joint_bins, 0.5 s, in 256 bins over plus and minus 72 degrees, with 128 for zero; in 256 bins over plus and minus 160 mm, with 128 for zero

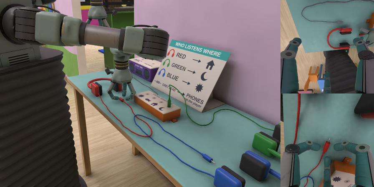R joints 77 62 -97 125 101 -93 127, 375 -294 753, 0 0 -100, 83 -56 0, 38, tips 0 -27 133, 23 13 133, -23 13 133. L joints 104 2 -87 78 -117 119 -53, 489 -63 996, 0 0 -100, 0 -100 0, 142, tips 0 82 147, 71 -41 147, -71 -41 147. Torso joints 281. Camera -374 -880 1196, 77 50 -40, 55 -84 0

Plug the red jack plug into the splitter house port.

125 127 128 127 125 130 128 34 128 133 128 122 125 128 134 125 128 128 128 128 128 128 128 128 255 128 128 128 128 128 128 128 128 128 128
